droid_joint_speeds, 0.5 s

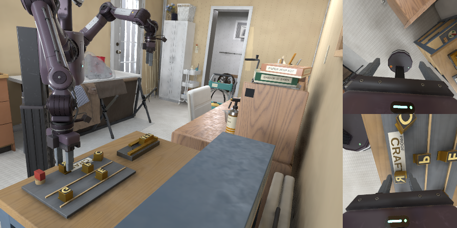R joints 7 130 -79 106 -17 24 -134, 139 -631 38, 0 0 -100, 70 -72 -1, 44. L joints 142 6 -126 79 -74 55 154, 510 47 330, 0 0 -100, 0 -100 0, 110. Torso joints 721. Base. Camera 288 -1376 456, 25 92 -29, 97 -24 9

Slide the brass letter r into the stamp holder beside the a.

[0.00, 0.06, 0.01, 0.03, -0.01, 0.03, 0.00, 0.83, 0.00, 0.00, 0.00, 0.00, 0.00, 0.00, 0.00, 0.00, 0.000, 0.000, 0.000, 0.000]
